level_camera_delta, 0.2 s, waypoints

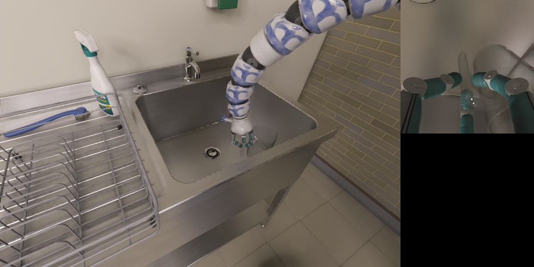R 208 591 587, 26 97 -1, 91 -24 33, 16, tips 0 -16 145, 14 8 144, -14 8 144. Camera 704, 2 67 74, 100 -2 0

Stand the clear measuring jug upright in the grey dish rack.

R500500500500500500507t500497502i504503503m496502503
